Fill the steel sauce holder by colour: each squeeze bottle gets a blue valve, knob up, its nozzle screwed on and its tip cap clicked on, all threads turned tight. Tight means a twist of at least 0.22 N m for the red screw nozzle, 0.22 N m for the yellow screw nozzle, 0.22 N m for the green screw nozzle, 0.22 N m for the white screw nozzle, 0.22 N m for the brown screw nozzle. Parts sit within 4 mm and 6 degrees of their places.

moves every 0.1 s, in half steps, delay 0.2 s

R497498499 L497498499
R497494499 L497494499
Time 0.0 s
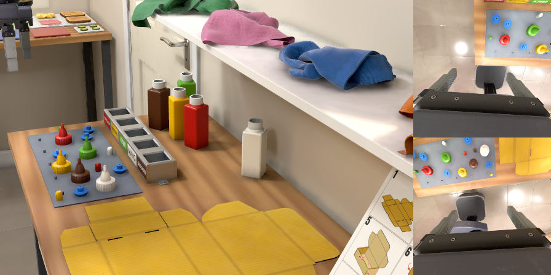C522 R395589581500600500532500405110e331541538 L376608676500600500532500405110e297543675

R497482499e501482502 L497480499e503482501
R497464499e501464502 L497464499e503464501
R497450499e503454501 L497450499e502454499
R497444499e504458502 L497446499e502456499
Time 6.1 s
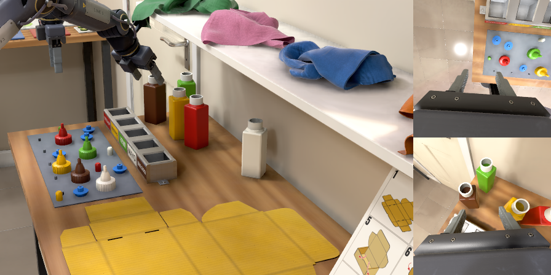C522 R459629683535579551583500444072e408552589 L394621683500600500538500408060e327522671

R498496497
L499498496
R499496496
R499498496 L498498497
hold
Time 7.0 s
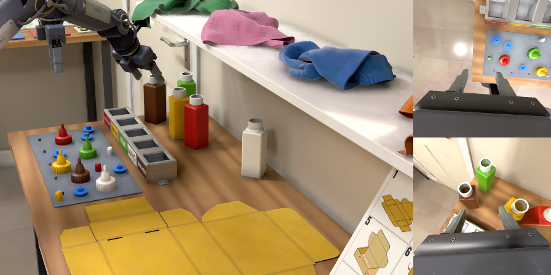C522 R459629684535579551583500444072e407552589 L394621683500600500538500408060e327522671

R479502548500506500500
R480500542502506499500
R487500531
R493498514
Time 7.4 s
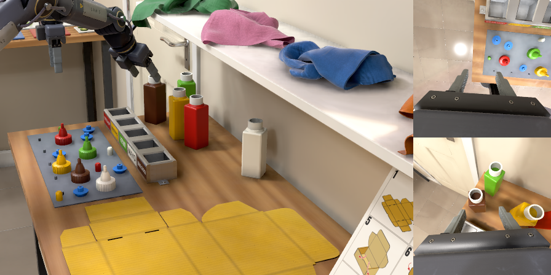C522 R455629695537579550580500440072e403556597 L394621683500600500538500408060e327522671

hold
hold
hold
hold
R506510505
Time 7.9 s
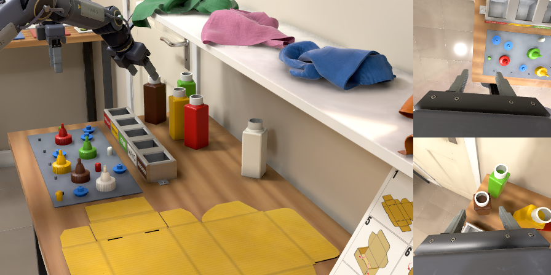C522 R455629696537579550580500440072e403557599 L394621683500600500538500408060e327522671

R512524514
R519542524
R523548530500500500500
R527554532
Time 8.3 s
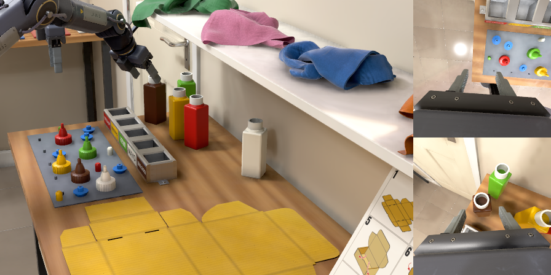C522 R457634699537579550580500440072e404563602 L394621683500600500538500408060e327522671

R526550531
R520540523
R513528515500500500475
R506512505
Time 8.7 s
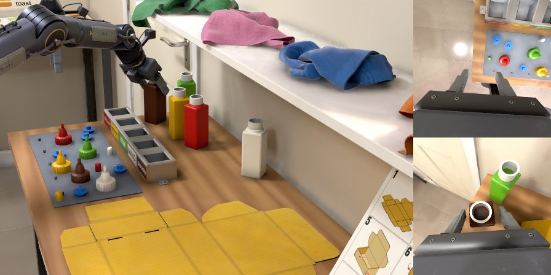C522 R463645706537579549580500440072e405581609 L394621683500600500538500408060e327522671

hold
hold
R499496498
hold
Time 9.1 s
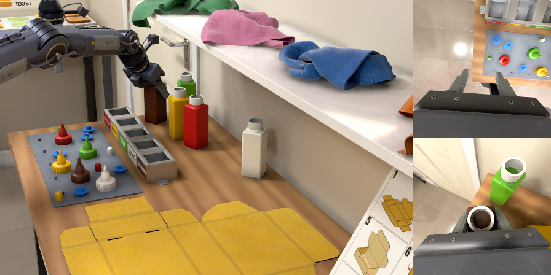C522 R464647707537579549580500440049e405585611 L394621683500600500538500408060e327522671

R499496498502500499497
R498496497
hold
hold
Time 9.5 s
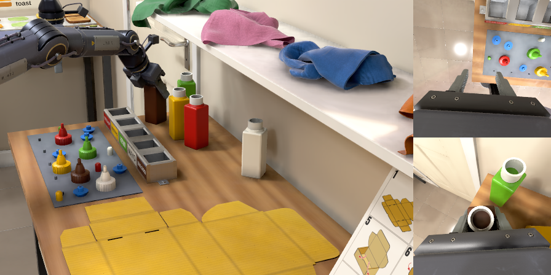C522 R464647707537579549580500440049e405585611 L394621683500600500538500408060e327522671

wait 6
R498492497
R498478497500502500500
R499458491500508500500
R500446464500526500500
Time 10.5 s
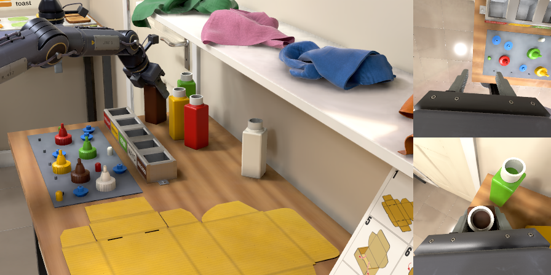C522 R464646707537579549580500440049e404584611 L394621683500600500538500408060e327522671

R502444431500546500500
R503448401499564498500
R503454380499574498500
R503460372502566499500e454414478
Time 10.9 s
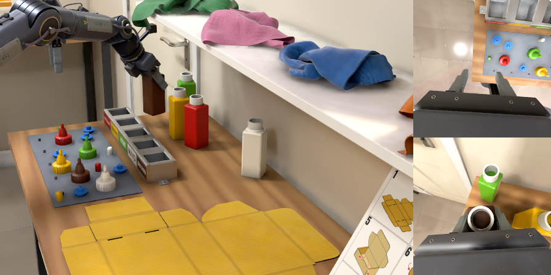C522 R464635695550579536559500419049e399566608 L394621683500600500538500408060e327522671

R501462374500550500500e469422465 L502498496
R499468375500522500500 L522500493501500494500
R498474383500490500500 L545504488504502488500
R499482382498466501500 L578508483506502481500
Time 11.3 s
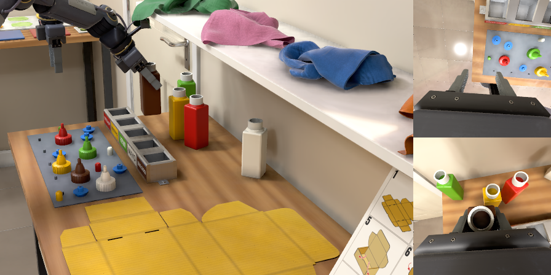C522 R465627666560578518528500404049e391547600 L397622682502600501538500407060e328522671

R501490384498454501500 L605510480510502476500
R507498382500464500500 L624512476512502472500
R515502381500484500500 L632512473512502468500
R519504383498504501500 L635512474511502466500
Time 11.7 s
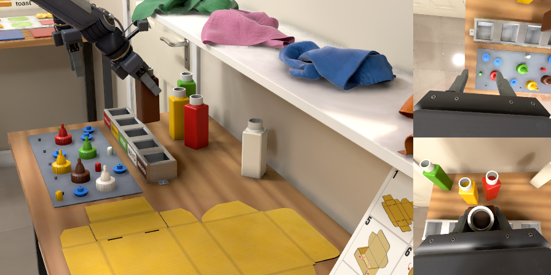C522 R466626645553578532551500414049e395533577 L416624679517598507537500407060e339525670

R524508382498514501500 L636510475514502467500
R524510394500518500500 L634510477514502467500
R523508402500520500500 L635510474514502467500
R517504428500516500500 L627508477512502468500
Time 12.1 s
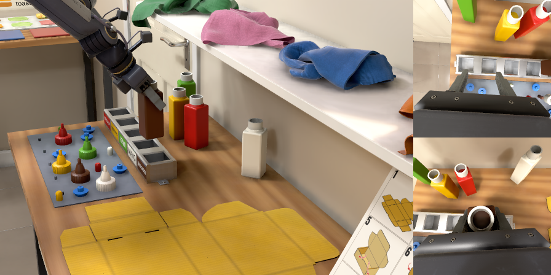C522 R471628621555579528545500411049e394529567 L444627674539591514535500406060e356530664

R509502453499510498500 L614506478510502472500
R501500477 L582504485507502478500
L555502489506502484500
R497496499500502500500 L525498495
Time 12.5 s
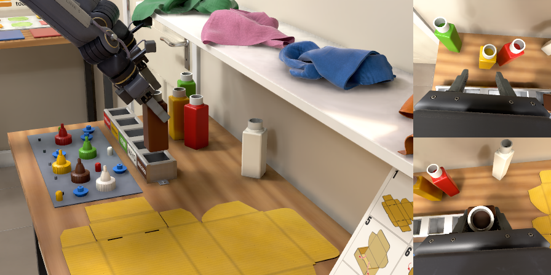C522 R473629610557578524538500408049e393528565 L468629669555581520534500406060e369538655

L506498498
hold
hold
hold
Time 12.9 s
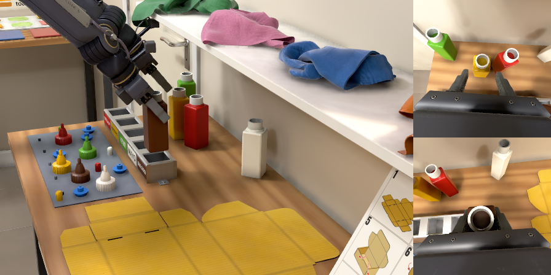C522 R473629610557579523537500407049e393528565 L471629669558579521534500406060e372539653

hold
L497498502
R496498501
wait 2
R497496499
hold
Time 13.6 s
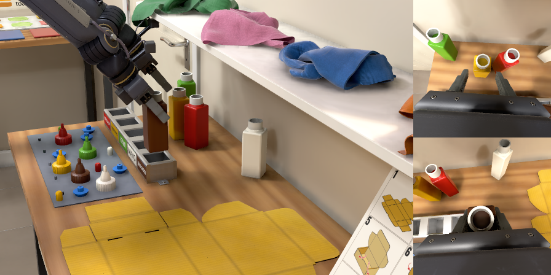C522 R473629611557579523538500407049e393528566 L471629669558579521534500406060e371539654

R497506499 L501504502
R500526500499498503500 L511516505
R501546502 L523532509
R500558500 L535548512
R496556501 L539554515
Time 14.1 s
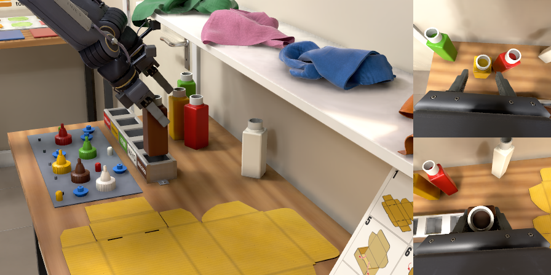C522 R474635611556579523538500408049e395530569 L474633670558579521534500406060e375543654

R496548501 L539556515
R497532499500500500517 L532546512
R496516498 L524536508
R496502498 L515518504501500497487
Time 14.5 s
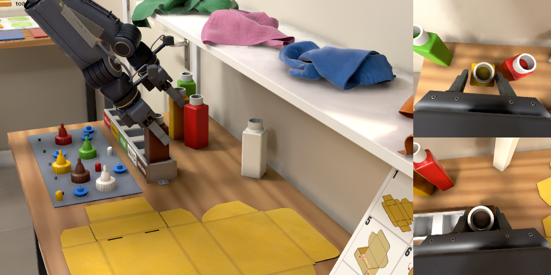C522 R474646611556579523538500408049e396536581 L482644673558579521534500406060e383554656

L506506501
R497500499
hold
hold
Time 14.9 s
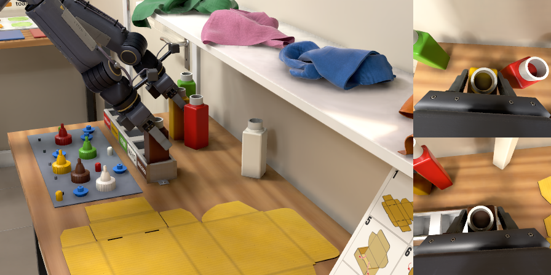C522 R474646611556579523538500408066e396536581 L485647674559578521534500406050e385557656

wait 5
R493492497
R483478492500502500500
R472458488500504500500
R464438483501508497500
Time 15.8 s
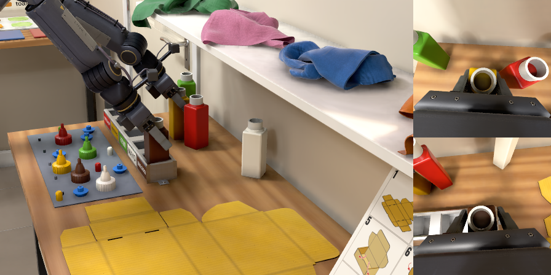C522 R473645610556580523538500408066e395535580 L485647674558578521534500406049e385557656

R490442490499520496506
R544464504500538493500e488512535 L497496499
R592490517499548491500e524548564 L500488500
R609504522500550490500e542568573 L500472500
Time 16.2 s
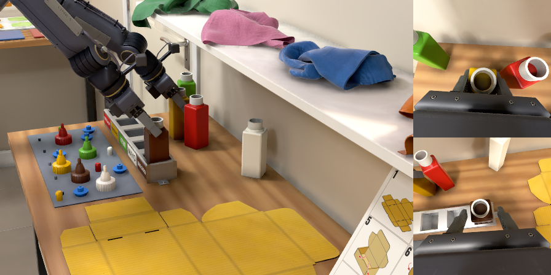C522 R473634609561578514523499403066e387531580 L484647674558578521534500406049e385557656

R611508524500550490500e553582570 L486458493500498500500
R605510523499548488500e558592560 L459458482
R597510521499544488500e561600550 L437454485500490500500
R590510519499540491500e562606538 L421448505500474500500
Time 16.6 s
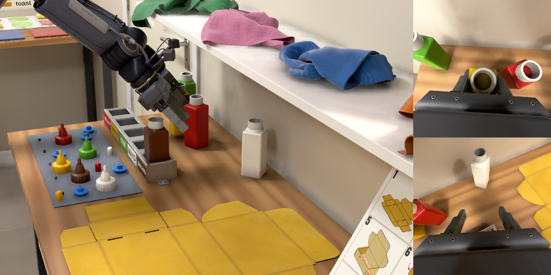C522 R493635613567574493492498400072e397546594 L483642673558579521534500406049e381551655

R568508514501530494500 L416448519500472500500
R548506511501522494500 L406452518500480500500
R526502506499512496500 L408468507500496500500
R509500503 L414484491501512502500
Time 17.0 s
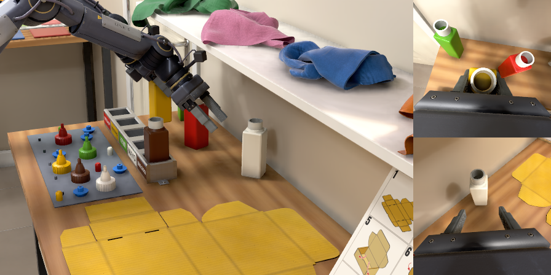C522 R510638617566571475465499406072e408565599 L467632674555578529548500412049e370537646

L430496482501518502500
R500496500502500499500 L449500482500516500500
L469500490500510500500
L487500495
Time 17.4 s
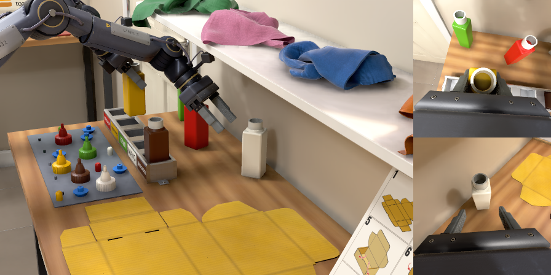C522 R513638618566570472462500408072e409567599 L450629672557578524540500408049e360529646

hold
hold
R496498498
hold
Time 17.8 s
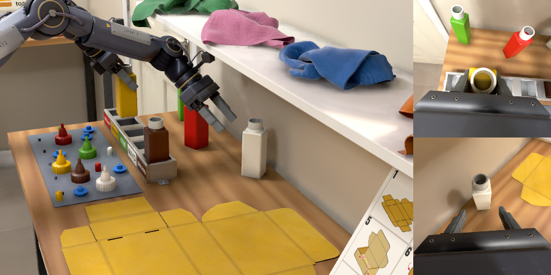C522 R513638618566570473462500408072e409567599 L448630672557579523538500408049e359529647

hold
hold
hold
R498498497 L498496497
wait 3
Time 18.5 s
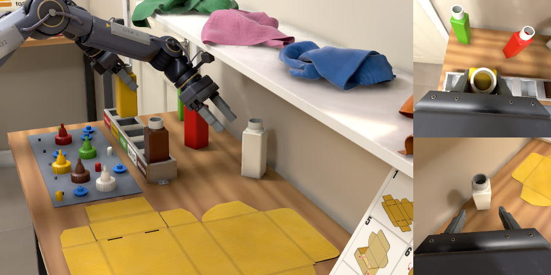C522 R513638617566570473462500408072e409567599 L448629671557579523538500408049e359529646

R517502489500498500500 L497514499
R537508480499494498500 L497534499
R559516469 L498552497
R571518469 L498558497502500499500
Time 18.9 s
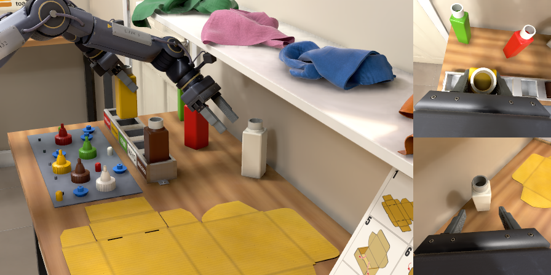C522 R517639616567569473463500407072e412569598 L448633672557579523538500408049e362530645

R563516472 L497552499
R543510481500498500475 L497538499500500500517
R522502490 L496522501
R505500497
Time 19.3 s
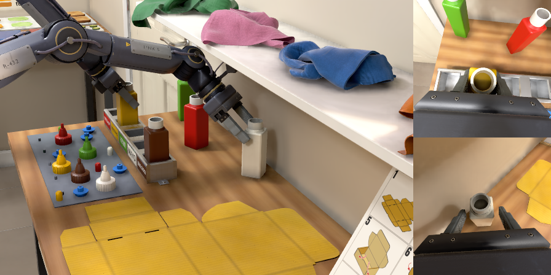C522 R530642610567569474464499407072e421582592 L448644671557578524538500408049e370536638

R497498499502500499500
hold
L497502499
hold
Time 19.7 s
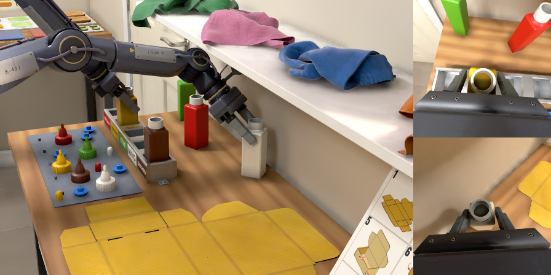C522 R531642610567569475465500406049e422584591 L448645671557578524538500408066e371537637

L497500499
R496498498500500500497 L496496498
L487484495
L476468490
L465444488500502500500
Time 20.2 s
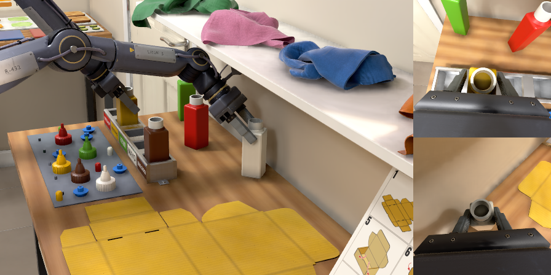C522 R531642610567569475465500406049e422584591 L448645671557578524538500408066e370536637

R497494499 L462426490499502503506
R497478499500498500500 L482414512498506504500
R494462502500496500500 L514414541498508504500
R474464515499486498500 L538432566499508506500
